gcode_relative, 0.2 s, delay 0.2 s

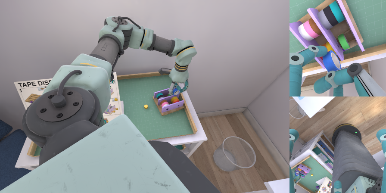R 333 -333 543, 0 0 -100, -99 11 0, 142, tips 0 -82 147, 71 41 147, -71 41 147. L 513 343 117, -1 -1 -100, 32 95 -1, 44, tips 0 -29 102, 27 -14 147, -27 -14 147. Base. Head 51 51. Camera 72 59 683, 39 49 -78, 78 -63 0

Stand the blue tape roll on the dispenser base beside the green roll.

T2 G91 G1 X2.1 Y5.9 Z-8.5 A0.2 B-0.2 C0.0 S40.9
